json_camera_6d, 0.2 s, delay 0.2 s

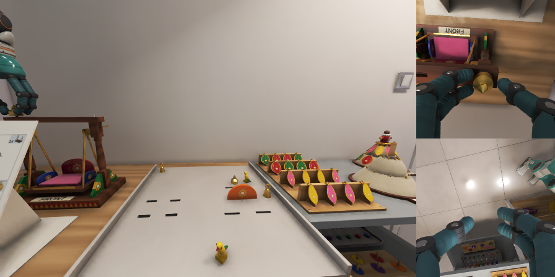R 466 0 -211, 0 98 22, -100 -2 9, 29, tips 0 -24 145, 12 23 146, -12 23 147. L -581 -87 414, 0 98 20, -100 2 -7, 30, tips 0 24 145, 12 -23 146, -12 -23 146. Base. Head 46 11. Camera 286, 0 -98 -20
{"right": {"position": [0.466, 0.000, -0.211], "rotation": [-0.093, 0.215, -0.972, -0.996, -0.020, 0.091], "gripper": 0.029, "thumb": [0.000, -0.024, 0.145], "index": [0.012, 0.023, 0.146], "middle": [-0.012, 0.023, 0.147]}, "left": {"position": [-0.581, -0.087, 0.414], "rotation": [0.072, 0.198, -0.978, -0.997, 0.016, -0.071], "gripper": 0.030, "thumb": [0.000, 0.024, 0.145], "index": [0.012, -0.023, 0.146], "middle": [-0.012, -0.023, 0.146]}, "base": [0.000, 0.000, 0.000], "head": [0.799, 0.200]}

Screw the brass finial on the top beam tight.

{"right": {"position": [0.466, 0.000, -0.211], "rotation": [-0.093, 0.215, -0.972, -0.996, -0.020, 0.091], "gripper": 0.030, "thumb": [0.000, -0.024, 0.146], "index": [0.012, 0.023, 0.146], "middle": [-0.012, 0.023, 0.147]}, "left": {"position": [-0.580, -0.084, 0.413], "rotation": [0.731, 0.136, -0.669, -0.682, 0.148, -0.716], "gripper": 0.019, "thumb": [0.000, 0.018, 0.145], "index": [0.012, -0.017, 0.146], "middle": [-0.012, -0.017, 0.146]}, "base": [0.000, 0.000, 0.000], "head": [0.796, 0.200]}
